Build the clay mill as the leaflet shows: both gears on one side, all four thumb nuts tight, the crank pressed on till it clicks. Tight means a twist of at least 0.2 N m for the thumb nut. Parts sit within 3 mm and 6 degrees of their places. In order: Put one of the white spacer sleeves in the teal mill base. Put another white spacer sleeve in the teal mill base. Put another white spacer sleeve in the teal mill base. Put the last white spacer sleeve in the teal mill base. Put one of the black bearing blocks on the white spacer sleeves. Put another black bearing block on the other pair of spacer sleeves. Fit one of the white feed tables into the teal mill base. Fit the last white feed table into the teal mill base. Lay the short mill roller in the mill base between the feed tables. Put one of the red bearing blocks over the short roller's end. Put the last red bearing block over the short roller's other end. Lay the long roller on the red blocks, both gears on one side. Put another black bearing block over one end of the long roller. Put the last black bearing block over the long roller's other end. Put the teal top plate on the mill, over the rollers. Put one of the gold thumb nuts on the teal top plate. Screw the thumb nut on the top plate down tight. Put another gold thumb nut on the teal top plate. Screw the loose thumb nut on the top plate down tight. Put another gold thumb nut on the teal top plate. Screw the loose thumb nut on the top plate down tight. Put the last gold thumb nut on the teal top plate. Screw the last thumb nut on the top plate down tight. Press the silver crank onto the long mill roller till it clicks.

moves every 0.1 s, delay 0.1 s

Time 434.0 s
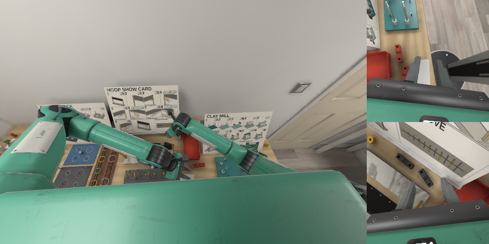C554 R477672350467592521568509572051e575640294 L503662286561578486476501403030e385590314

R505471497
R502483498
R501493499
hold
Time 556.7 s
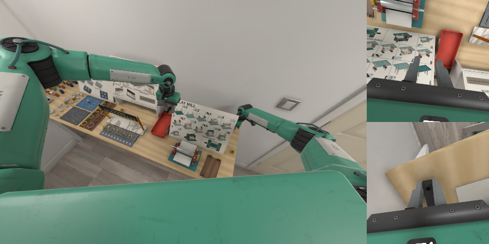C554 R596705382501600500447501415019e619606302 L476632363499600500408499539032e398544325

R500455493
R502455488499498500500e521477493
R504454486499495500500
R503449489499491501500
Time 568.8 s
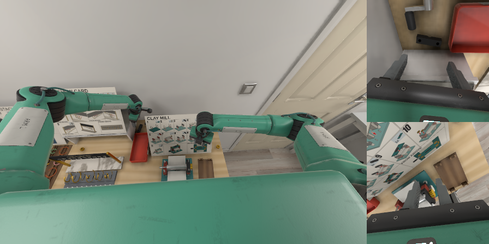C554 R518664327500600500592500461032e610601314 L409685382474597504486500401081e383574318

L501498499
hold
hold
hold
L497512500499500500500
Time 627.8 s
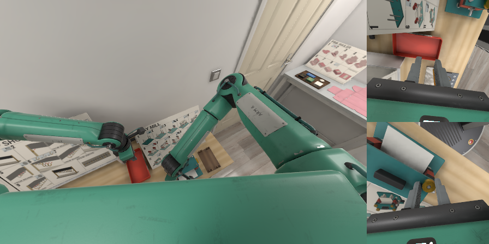C554 R484684287500600499469499405024e543576338 L434650304501600501546500411026e351557289

hold
R502499501501513500500
R502499501501536500500
R502499501501553500500
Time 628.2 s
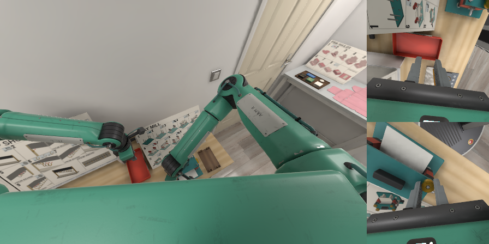C554 R485684287500600500441499419024e546580338 L434650304501600501546500411026e351557289

R502499501501559500500
R502499501500560500500
R502499501500560500500
R502499501501560500500
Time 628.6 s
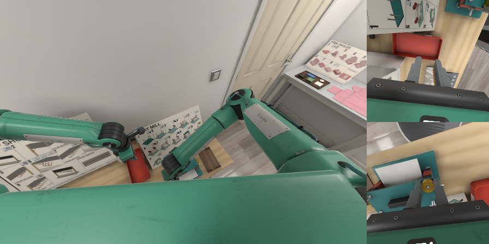C554 R484684287499600499400499492024e558594334 L434650304501600501546500411026e351557289

R502499501501560499500
R503499501500560499500
R503499501500560500500
R503499501501560499500
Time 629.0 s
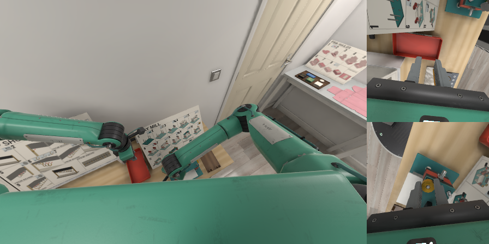C554 R484684287499600499422500562024e567608327 L434650304501600501546500411026e351557289

R503499501501560499500
R504499501501560499500
R504499500500560500500
R504499500500560500500
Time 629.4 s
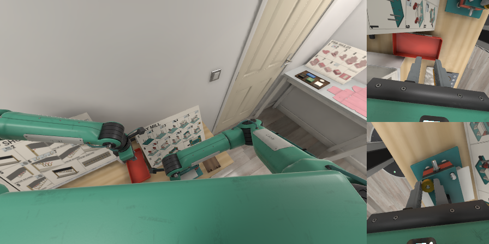C554 R484684287499600500506500600024e573621317 L434650304501600501546500411026e351557289

R504499500500560499500
R503499499500560499500
R503499499500560499500
R503499499500560499500e503518477
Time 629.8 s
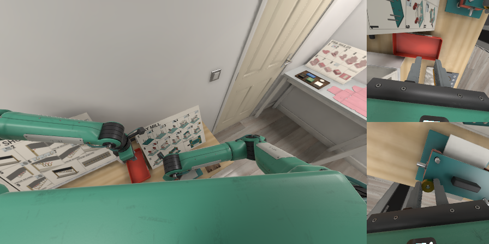C554 R484684288499600500580500560024e576633303 L434650304501600501546500411026e351557289

R503499499500560499500e501507490
R503499498500559499500e500501499
R503498498500559499500e500499502
R502498498500547499500e500501499
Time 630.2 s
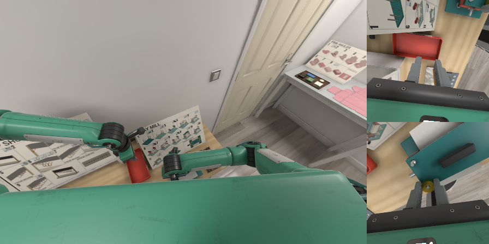C554 R484684288500600500598500482024e576635301 L434650304501600501546500411026e351557289

R502498498499525500500
hold
hold
hold
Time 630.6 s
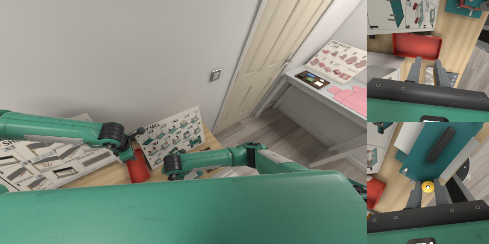C554 R484684288500600500595501469024e577636300 L434650304501600501546500411026e351557289

R502498498500500499515
R502498498500500499512
hold
hold
R501500500500488500500
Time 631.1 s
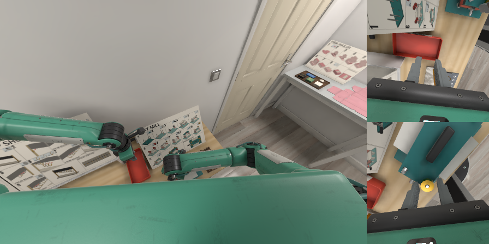C554 R484684288500600500595500469036e576636300 L434650304501600501546500411026e350557289

R501500500500465500500
R501499500500448500500
R501499499499442500500
R501499499499442500500
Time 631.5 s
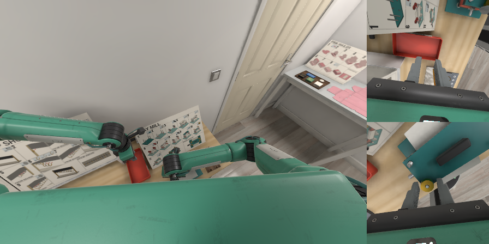C554 R484684288500600500594499534036e574627311 L434650304501600501546500411026e350557289

R501499499499442500500e490468531
R501499499500442501500
R501499499500442501500
R501499499499442500500
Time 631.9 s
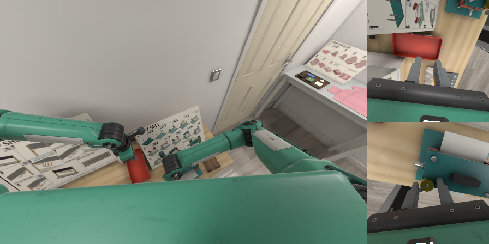C554 R484684288500600501546500589036e569614322 L434650304501600501546500411026e351557289

R501499499499442500500e482466524
R502499499500442500500
R502499499500442500500
R501499499499442500500
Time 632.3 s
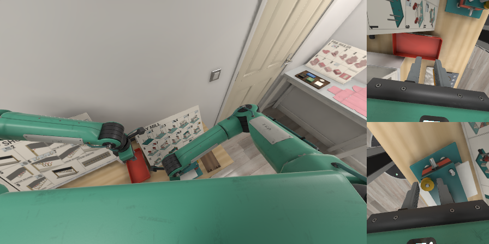C554 R484683287500600501463499593036e561600331 L434650304501600501546500411026e350557289

R501499499499442500500
R501499499500442500500e475465512
R501499499500442500500
R501499499500442500500
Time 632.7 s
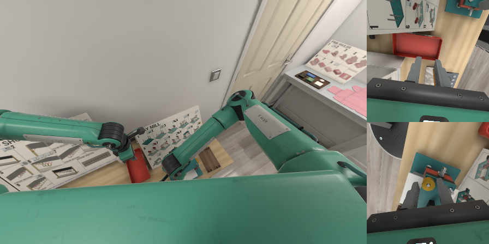C554 R484684287500600500405499533036e551586336 L434650304501600501546500411026e351557289

R501499499499442500500
R502499500499442499500e480477503
R501499500500442500500e493491501
R501499499500442500500e497497500
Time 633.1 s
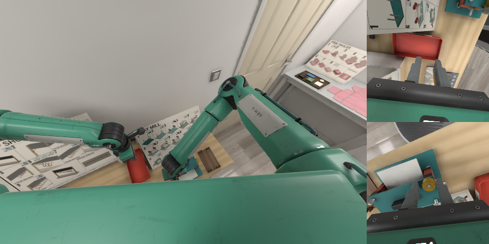C554 R485684288500600500419500441036e544577338 L434650304501600501546500411026e351557289

R502499499500442500500e498497500
R501499499500455500464e499499500
R501499499500477500500
hold
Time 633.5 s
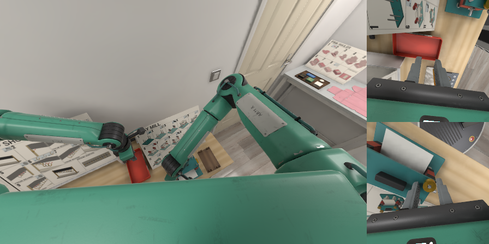C554 R484684287500600500469500405024e543576338 L434650304501600501546500411026e351557289

hold
R502499501500514500500
R502499501500536500500
R502499501500553500500
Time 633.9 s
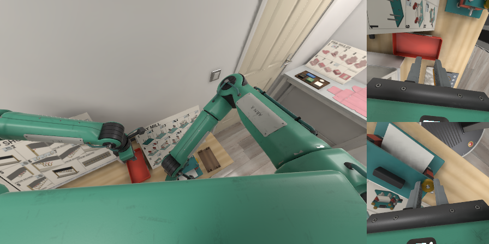C554 R485684287500600500457499410024e546580338 L434650304501600501546500411026e351557290

R502499501501559500500
R502499501501560500500
R502499501501560500500
R502499502500560500500
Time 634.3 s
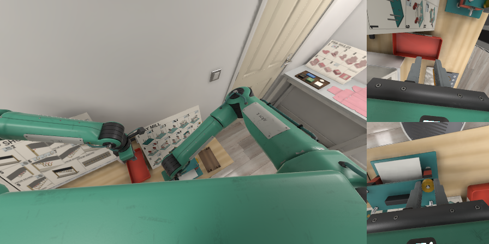C554 R484684287500600500402499481024e557594334 L434650304501600501546500411026e351557289

R502499502500560500500
R503499502501560499500
R503499502501560499500
R503499501501560499500
